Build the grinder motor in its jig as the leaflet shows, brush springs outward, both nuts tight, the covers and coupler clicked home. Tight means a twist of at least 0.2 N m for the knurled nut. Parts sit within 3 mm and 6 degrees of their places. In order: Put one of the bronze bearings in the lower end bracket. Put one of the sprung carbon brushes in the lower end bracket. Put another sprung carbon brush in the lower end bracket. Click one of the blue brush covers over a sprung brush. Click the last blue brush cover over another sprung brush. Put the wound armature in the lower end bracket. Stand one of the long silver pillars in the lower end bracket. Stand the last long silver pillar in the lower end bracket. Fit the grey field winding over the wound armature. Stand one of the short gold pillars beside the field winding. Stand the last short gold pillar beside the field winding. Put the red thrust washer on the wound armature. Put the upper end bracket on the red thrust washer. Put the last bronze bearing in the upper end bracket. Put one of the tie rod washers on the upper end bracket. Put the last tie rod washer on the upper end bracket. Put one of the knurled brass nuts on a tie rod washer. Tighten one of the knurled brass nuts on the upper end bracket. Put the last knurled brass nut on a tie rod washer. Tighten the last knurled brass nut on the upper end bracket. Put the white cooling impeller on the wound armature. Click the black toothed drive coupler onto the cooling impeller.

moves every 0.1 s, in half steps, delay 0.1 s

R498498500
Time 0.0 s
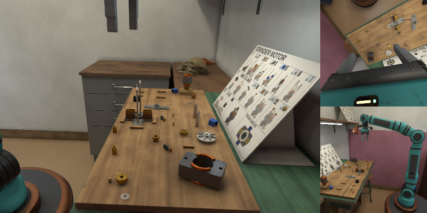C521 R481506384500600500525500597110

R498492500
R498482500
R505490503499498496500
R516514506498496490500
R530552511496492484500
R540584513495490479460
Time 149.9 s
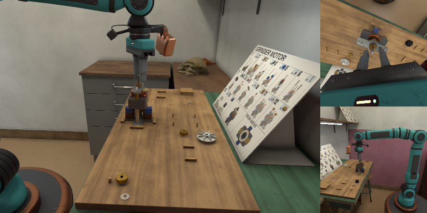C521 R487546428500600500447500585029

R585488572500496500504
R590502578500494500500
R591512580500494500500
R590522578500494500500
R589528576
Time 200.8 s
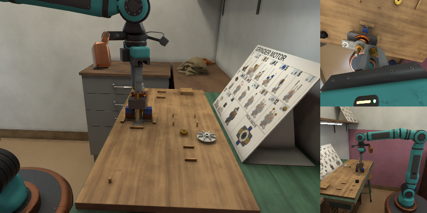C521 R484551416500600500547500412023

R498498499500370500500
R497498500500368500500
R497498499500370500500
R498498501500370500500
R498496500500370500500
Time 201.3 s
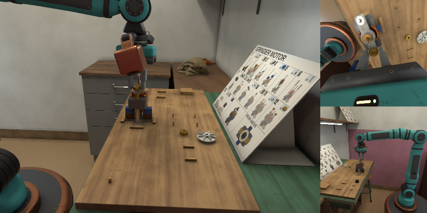C521 R484551416499600500600501492030

R498498500500370498500
R496498499500370498500
R496498498501370498500
R498496499500370500500
R499498499500370500500
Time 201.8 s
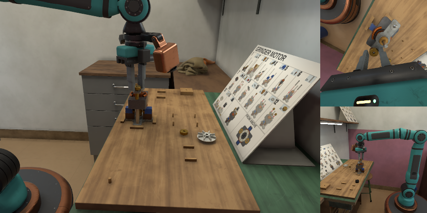C521 R484551416500600499559500580030

R498498501500370500500
R498498501502370499500
R498498500502372500500
R498498498502372500500
R498498499500370500500
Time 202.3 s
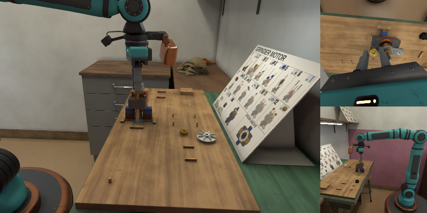C521 R484551416500600500463500593030

R498498499500370500500
R497498500500370500500
R497498500500370500500
R497498499500370500500
R498498501501370502500
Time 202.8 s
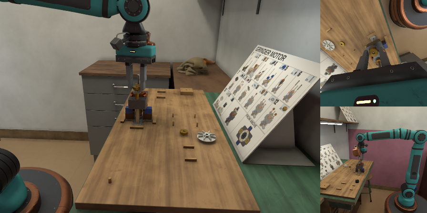C521 R484551416501600500402501518030

R500498500500372502500
R500498500500372500500
R498496499500370500500
R496496500500370500500
R497498500500376500500
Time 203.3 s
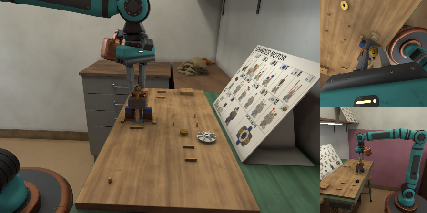C521 R484551416500600500433500426030

R499498498500444500500
R499498498500530500482
R498498501498598501500
R498498501500624500500
R497498499500630500500
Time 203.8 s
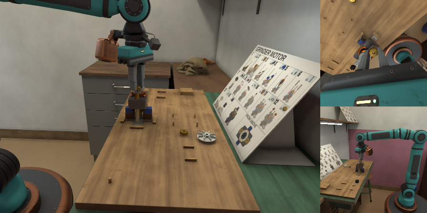C521 R484551416500600500435500424023

R497498500500630500500
R498498499500630500500
R498498499500628500500
R498498500500628500500
R498498500500628498500
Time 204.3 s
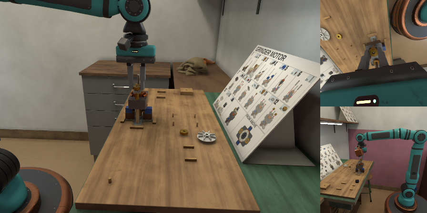C521 R484551416500600500401500514023

R498498500500628498500
R497498499499628498500
R497498500499628498500
R499498499499630499500
R498498499498630499500
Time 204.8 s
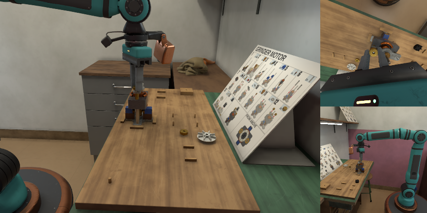C521 R484551416500600500459500591023

R498498499498628499500
R498498500498628500500
R498498498498628500500
R498498499498628501500
R499498498498628501500
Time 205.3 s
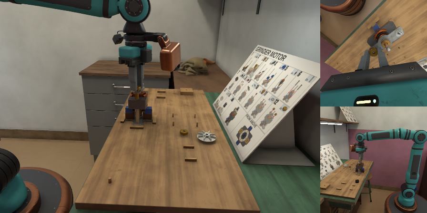C521 R484551416500600500555500584023

R499498498498628501500
R498498499499612502500
R498498499497590501500
R498498499498556499500
hold
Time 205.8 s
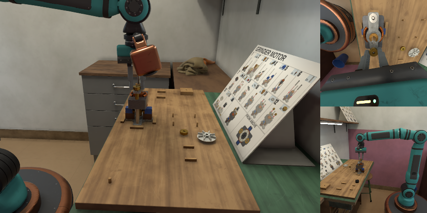C521 R484551416500600500599500513023

hold
hold
R498498498500536500500
R498498498500572500500
R498498498500598500500
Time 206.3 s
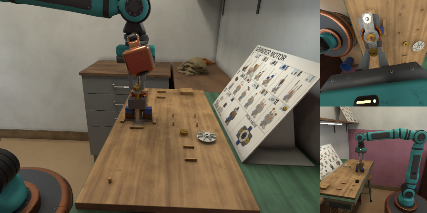C521 R484551416500600500600500495023

R498498498500598500500
R498498499500578500500
R497498499500552500500
R497498499500526500500
hold
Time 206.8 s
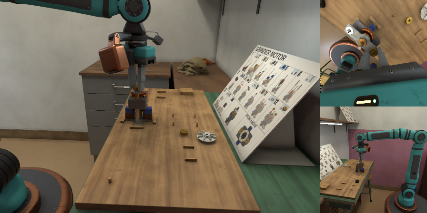C521 R484551416500600500580500440023

hold
hold
R497498500500530500500
R497498500500560500500
R497498500500584500500
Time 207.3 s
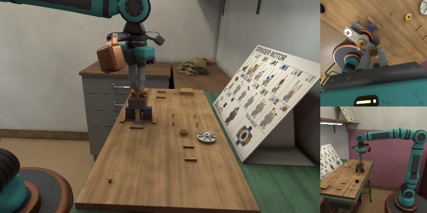C521 R484551416500600500572500431023

R499498499500584500500
R497498498500568500500
R496498498500546500500
R496498499500524500500
hold
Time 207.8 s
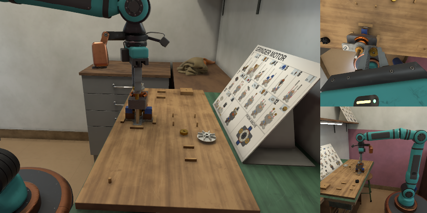C521 R484551416500600500529500404023

hold
hold
R498498499500456500510
R498498499500412500507
R498498499500380500500
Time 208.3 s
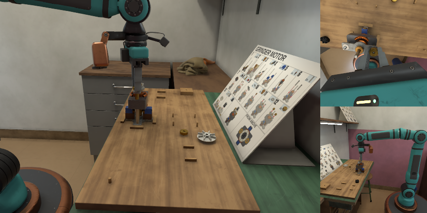C521 R484551416500600500540500408033

R498498499500374500500
R497498500500372500500
R497498500500372500500
R497498499500372500500
R498498499499372498500
